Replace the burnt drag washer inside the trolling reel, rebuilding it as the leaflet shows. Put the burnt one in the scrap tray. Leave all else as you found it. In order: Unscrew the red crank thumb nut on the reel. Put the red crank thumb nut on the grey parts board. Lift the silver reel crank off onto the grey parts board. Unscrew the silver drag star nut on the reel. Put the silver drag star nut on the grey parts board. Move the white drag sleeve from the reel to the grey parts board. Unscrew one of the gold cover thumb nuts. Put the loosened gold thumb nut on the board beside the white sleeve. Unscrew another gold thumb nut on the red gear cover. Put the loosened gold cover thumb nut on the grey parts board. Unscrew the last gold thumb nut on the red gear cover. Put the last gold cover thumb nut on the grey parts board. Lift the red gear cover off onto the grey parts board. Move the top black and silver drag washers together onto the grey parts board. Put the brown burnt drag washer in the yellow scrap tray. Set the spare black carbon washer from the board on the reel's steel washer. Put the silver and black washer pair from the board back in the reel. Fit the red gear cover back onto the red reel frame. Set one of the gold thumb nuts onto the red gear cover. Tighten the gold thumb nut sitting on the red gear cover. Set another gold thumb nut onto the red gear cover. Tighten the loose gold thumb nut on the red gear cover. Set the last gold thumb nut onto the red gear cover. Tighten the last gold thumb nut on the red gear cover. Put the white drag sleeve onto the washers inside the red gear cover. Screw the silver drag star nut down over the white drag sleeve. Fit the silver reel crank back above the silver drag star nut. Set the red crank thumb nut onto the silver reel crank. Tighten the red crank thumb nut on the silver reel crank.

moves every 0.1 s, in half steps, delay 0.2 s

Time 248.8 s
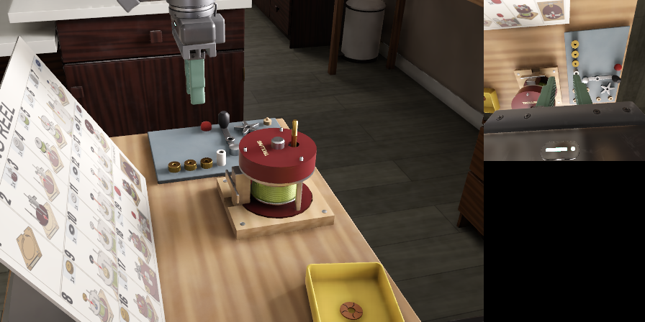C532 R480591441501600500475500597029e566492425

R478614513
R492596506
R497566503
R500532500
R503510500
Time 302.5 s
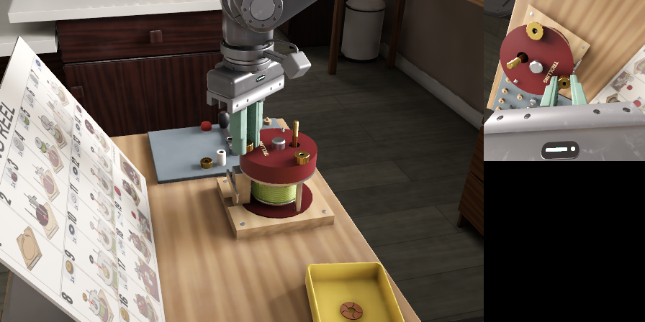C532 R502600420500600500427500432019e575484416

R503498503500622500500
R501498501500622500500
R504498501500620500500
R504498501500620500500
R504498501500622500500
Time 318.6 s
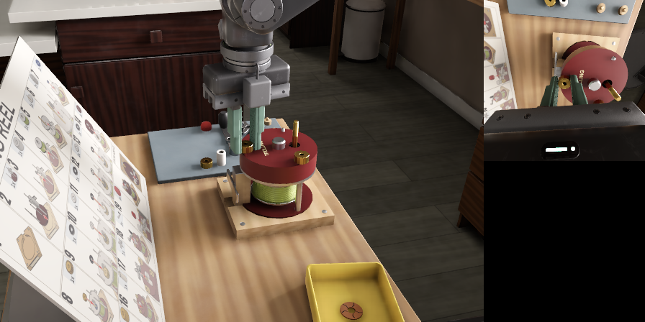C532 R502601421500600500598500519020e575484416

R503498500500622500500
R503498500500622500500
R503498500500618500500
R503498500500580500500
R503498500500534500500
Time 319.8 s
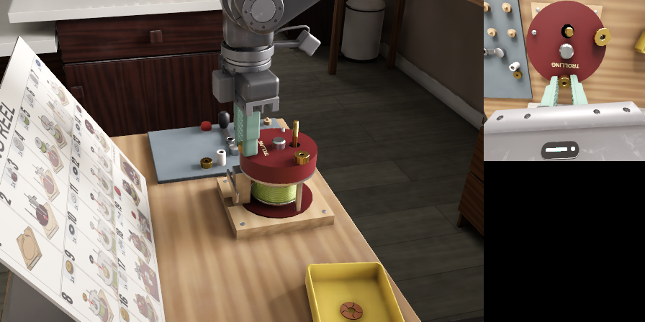C532 R502601420500600500537500407020e575484416

hold
R503500500500496500500
R503498500500460500500
R503498500500412500500
R501498501500386500500
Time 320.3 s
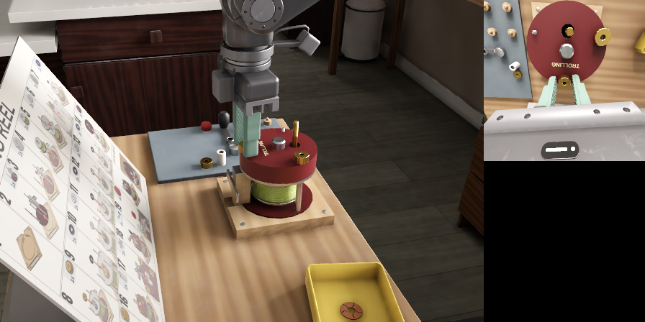C532 R502601420500600500541500409026e575484416

R501498501500380500500
R501498501500380500500
R501498501500380500500
R503498500500380500500
R503500500500380500500
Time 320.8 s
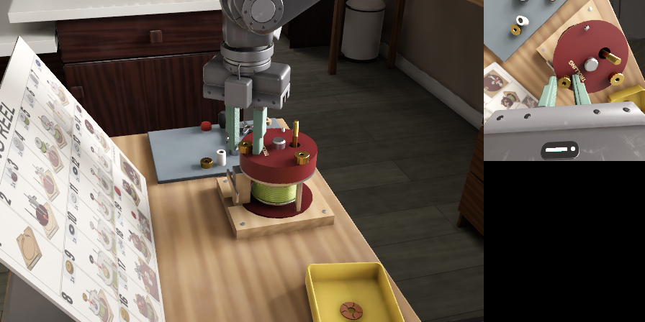C532 R502601420500600500599500490026e575484416

R501498501500380500500
R501498501500380500500
R501498501500378500500
R503500500500378500500
R503498500500380500500
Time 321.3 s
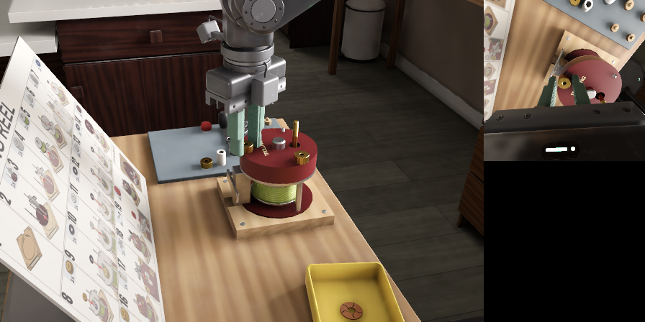C532 R502601420500600500553500585026e575484416

R501498501500380500500
R501498501500380500500
R501500501500382500500
R503498500500420500500
R503498500500466500500
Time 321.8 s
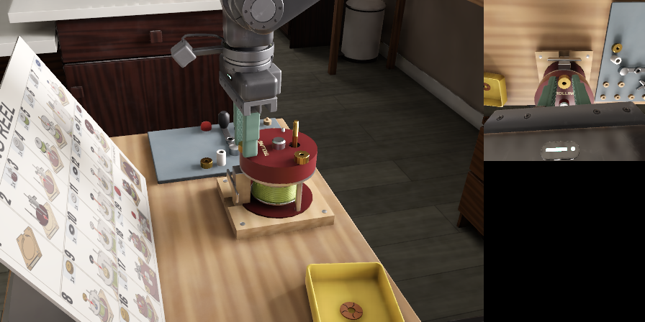C532 R502601420500600500448500585026e575484416

hold
hold
R501498501500502500474
hold
hold
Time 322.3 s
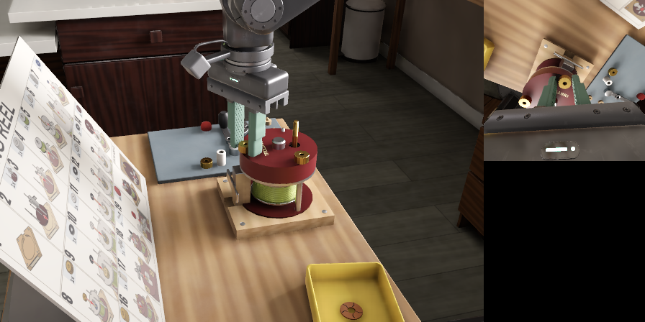C532 R502601420500600500428500569026e575484416

hold
R504498501500502500500
R503498503500538500500
R503498503500584500500
R501498501500608500500
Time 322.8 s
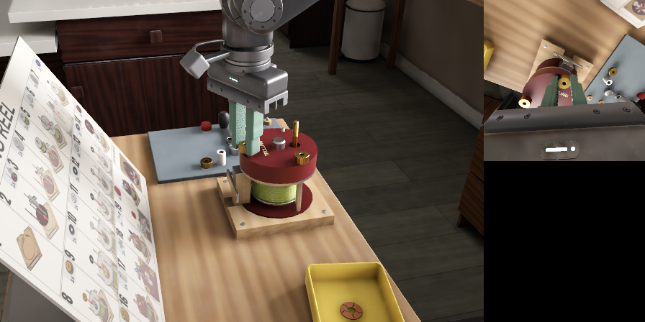C532 R502601420500600500436500577018e575484416

R503498500500614500500
R503498500500614500500
R503498500500614500500
R504498501500616500500
R504498501500616500500
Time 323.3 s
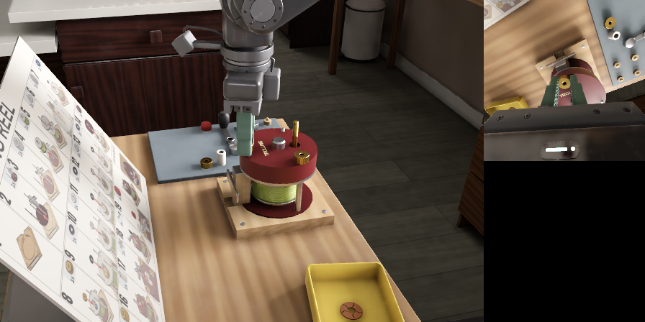C532 R502601420500600500533500595018e575484416

R503498500500614500500
R503498500500614500500
R503498500500608500500
R503498500500600500500
R503498500500588500500
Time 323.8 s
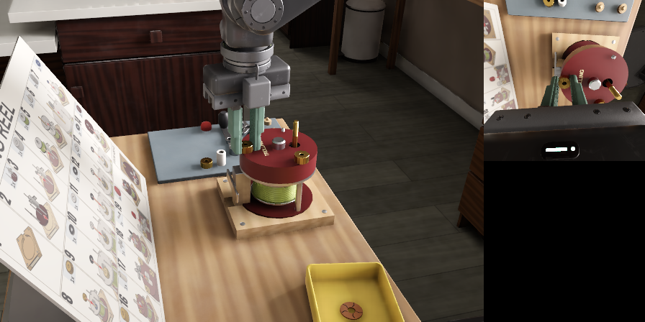C532 R502601420500600500598500520018e575484416

R503498500500576500500
R501498501500550500500
R503498503500524500500
hold
hold
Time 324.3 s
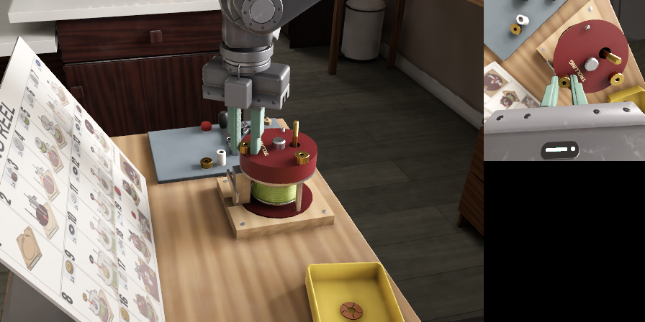C532 R502601420500600500594500467019e574484416

R504498501500502500510
hold
hold
hold
hold
R500486500
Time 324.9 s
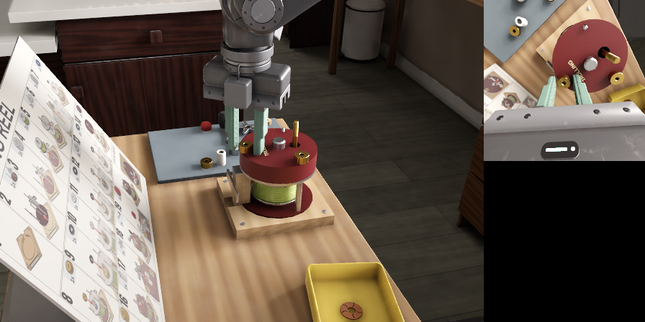C532 R502601420500600500594500466029e575484416

R500470503500496500500
R489460525500464500500
R473462551500422500500
R461476570500398500500
R457490577500390500500
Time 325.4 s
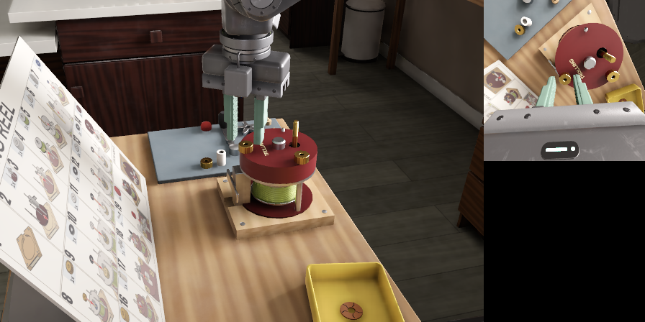C532 R501596422500600501597500476029e576483417

R457510577500390500500
R460526572500390500500
R469548558500390500500
R476566545500390500500
R485580529500390500500
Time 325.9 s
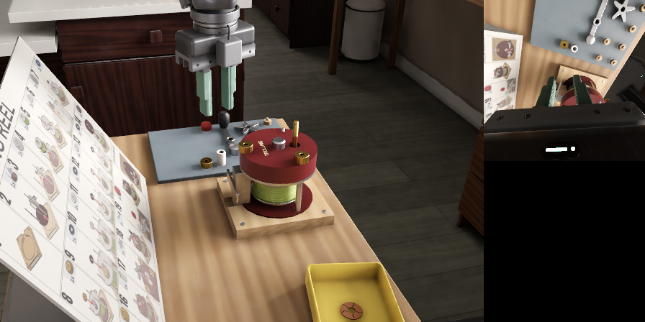C532 R490595441500600500574500567029e568489426

R492586517501392501500
R499576507500414503500
R500562503500442500500
R501536501500470500500
hold
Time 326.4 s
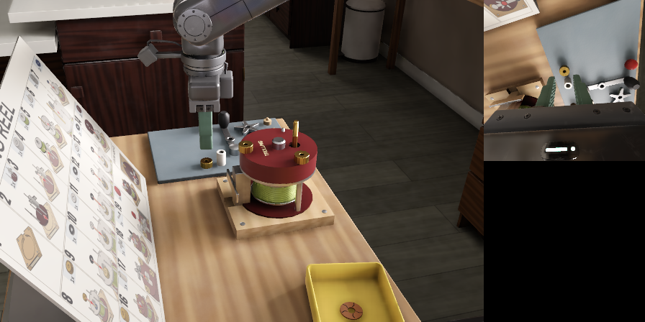C532 R485617449500600500484500599029e556503430

R503498500
hold
hold
R503504500
R503512500
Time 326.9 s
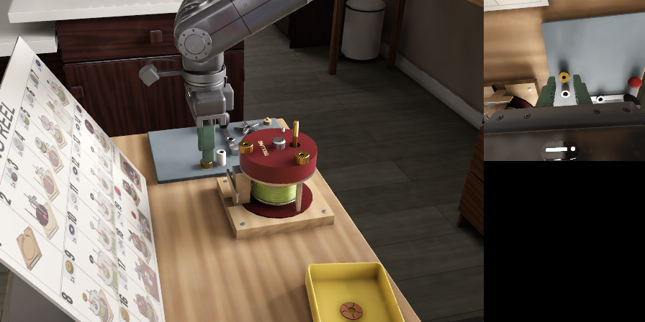C532 R485621449500600500475500597029e556504430

R503520500
R501520499
R501514499
R501508501
hold
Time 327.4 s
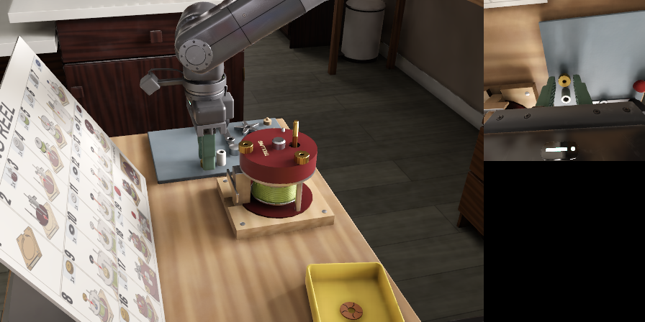C532 R485625448500600500476500597029e554506430

hold
hold
R501498499500500500471
hold
hold
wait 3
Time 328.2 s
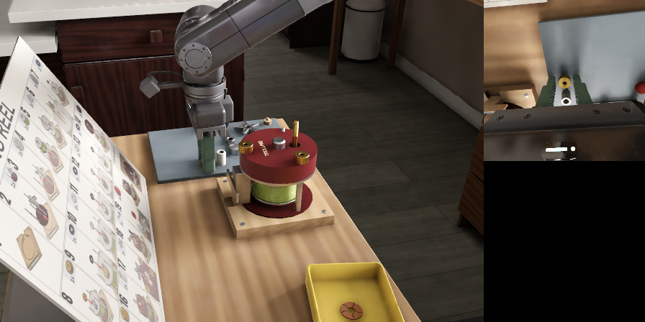C532 R485626448500600500476500597021e554507430

R503488500
R503458500
R503432500500482500500
R503424500500442500500
R507428498500406500500
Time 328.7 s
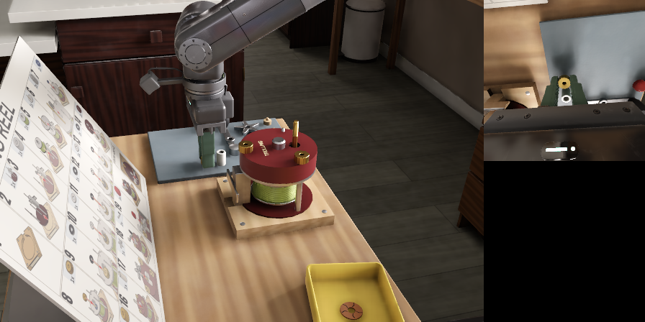C532 R485620448500600500474500597018e557503430

R511428497500392500500
R519430493500390500500
R529434489500390500500
R539442484500390500500
R548454479500390500500
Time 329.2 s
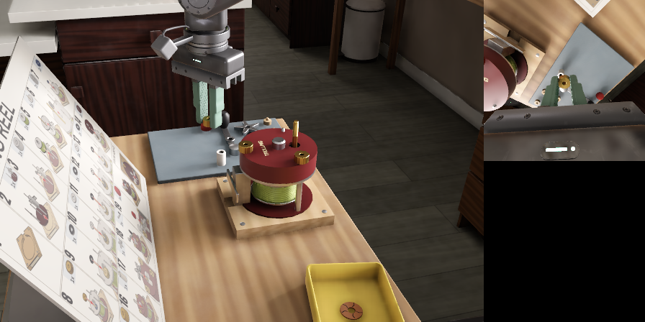C532 R488601447500600500409500542018e566491429

R557468476500390500500
R564482474500390500500
R567492474500390500500
R568498472500390500500
R564498474500396500500
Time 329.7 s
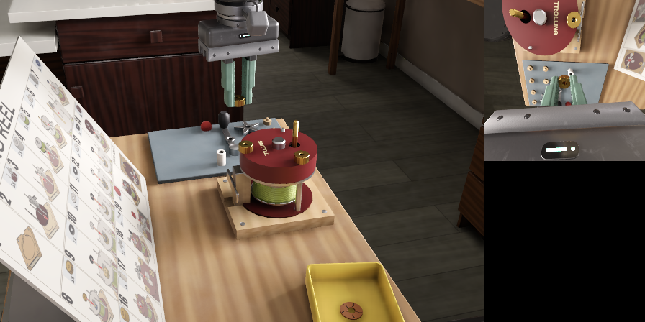C532 R501593442500600500412500453018e576482427

R558498477499408499500
R544498483499428499500
R524498492500462500500
hold
hold
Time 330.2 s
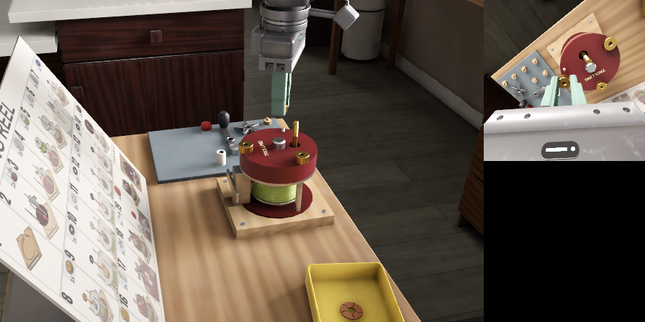C532 R517592436500600500483500401018e587474424

R501524501
R503544500500500500500
R503540500
R503520500
R503506500
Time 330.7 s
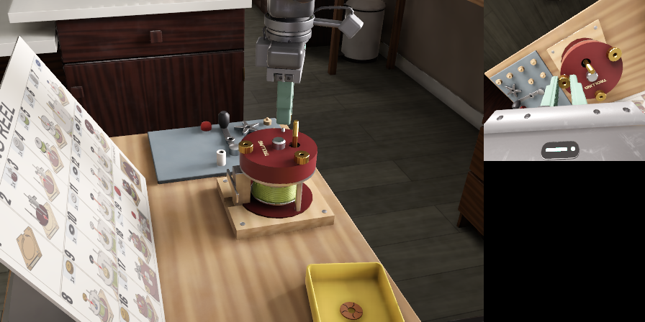C532 R517598436501600500484500401018e583477423

hold
hold
R503500500500550500500
R503500500500600500500
R503500500500620500500
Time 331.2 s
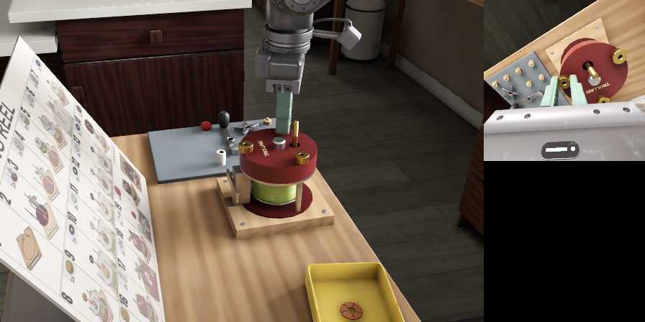C532 R517600436500600500471500404018e583477423

R503500500500620500500
R503500500500622500500
R503500500500622500500
R503500500500622500500
R503500500500622500500
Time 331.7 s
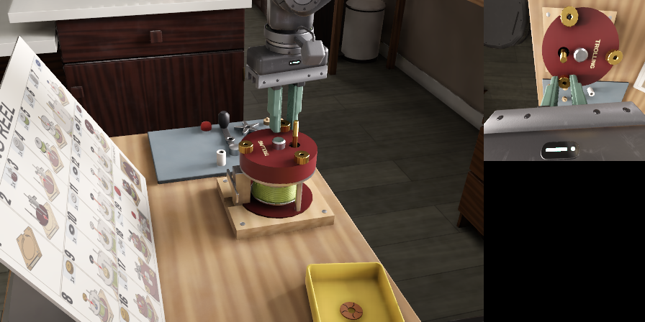C532 R517600436500600500404500473018e583477423

R503500500500622500500
R503500500500622500500
R503500500500622500500
R503500500500622500500
R503500500500622500500
